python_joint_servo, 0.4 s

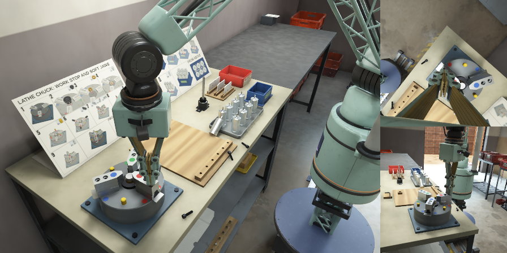R joints -60 42 84 0 54 -62, 474 755 157, 0 0 -100, 85 53 0, 0. Torso joints 77. Base. Camera 94 1133 701, 45 -67 -58, -83 -56 1
arm.servo_j([-1.040, 0.739, 1.460, -0.001, 0.949, -1.088])
arm.gripper.move(0.000)
torso.move(0.077)
base.move(0.000, 0.000, 0.000)

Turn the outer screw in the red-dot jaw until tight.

arm.servo_j([-1.039, 0.738, 1.462, 0.000, 0.945, -1.764])
